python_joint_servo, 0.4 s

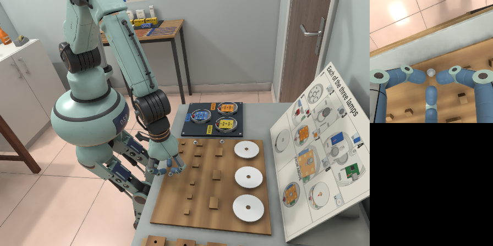R joints 38 36 106 10 32 -87, 357 -302 29, -1 1 -100, 75 66 0, 17, tips 0 -17 133, 14 8 132, -14 8 132. Torso joints 264. Base. Camera 596 -784 617, -25 75 -61, 97 20 -14
arm.servo_j([0.664, 0.630, 1.854, 0.173, 0.557, -1.523])
arm.gripper.move(0.017)
arm.move_thumb(0.000, -0.017, 0.133)
arm.move_index(0.014, 0.008, 0.132)
arm.move_middle(-0.014, 0.008, 0.132)
torso.move(0.264)
base.move(0.000, 0.000, 0.000)

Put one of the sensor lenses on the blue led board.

arm.servo_j([0.663, 0.635, 1.855, 0.171, 0.549, -1.520])
arm.gripper.move(0.019)
arm.move_index(0.014, 0.009, 0.133)
arm.move_middle(-0.015, 0.009, 0.132)
